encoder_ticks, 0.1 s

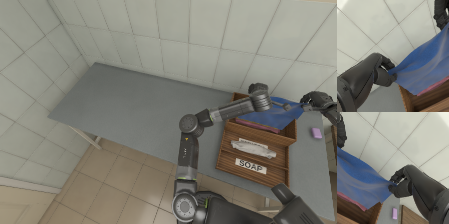R joints 114 40 -83 86 68 -69 44, 635 -187 324, 29 4 -96, 95 9 29, 2, tips 16 42 123, 21 60 126, 4 59 125, -13 54 122, -28 55 109. L joints 101 15 -65 80 47 -86 52, 628 19 311, 29 -4 -96, -95 8 -29, 6, tips 16 -41 122, 21 -61 126, 4 -61 125, -13 -56 121, -28 -58 109. Torso joints 255. Base. Camera 5 223 1010, 48 25 -84, 35 -93 -7
3342,2504,1103,3026,2822,1258,2552,2,16,42,123,21,60,126,4,59,125,-13,54,122,-28,55,109,3199,2219,1306,2960,2585,1071,2645,6,16,-41,122,21,-61,126,4,-61,125,-13,-56,121,-28,-58,109,255,0,0,2048

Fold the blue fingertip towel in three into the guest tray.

3344,2506,1086,3028,2821,1272,2560,0,16,52,118,20,51,122,4,54,123,-13,54,122,-28,55,109,3191,2221,1303,2961,2578,1081,2644,0,16,-51,118,20,-52,122,4,-58,124,-13,-56,121,-28,-58,109,254,0,0,2048
